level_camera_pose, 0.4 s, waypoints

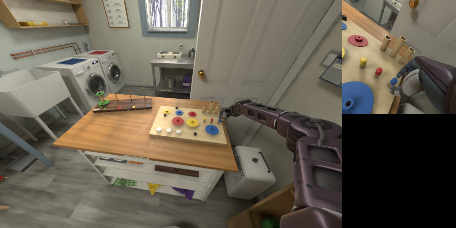R 315 487 539, -18 98 3, 15 0 99, 14, tips 12 21 105, 13 58 105, 5 37 63, -8 34 55, -18 33 50. Base. Head -6 39. Camera 551, 0 63 77, 100 0 0
R579622385482598503515500599014t500500500i500500500m500500500r500500500l500500500 B500500500 E500500

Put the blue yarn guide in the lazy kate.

R578626385482598503515500599002t500509500i500492500
